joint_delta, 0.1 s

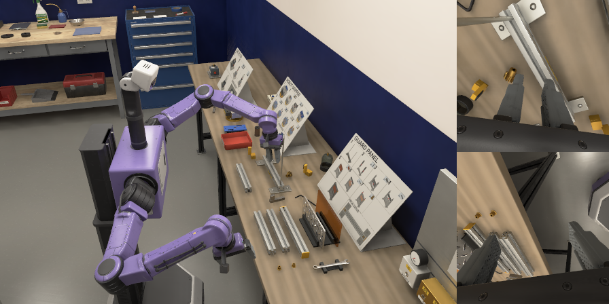R joints 134 107 64 119 66 105 70, 417 -419 116, 33 29 -90, -94 -1 -34, 94. L joints 118 30 62 78 84 88 -104, 618 170 114, 18 -2 -98, -85 50 -16, 27. Torso joints 645. Base. Camera 365 -1338 1138, 2 84 -54, 100 -4 -2

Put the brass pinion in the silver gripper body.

R500500500500500501500500 L433448497396486426357500 B500500500
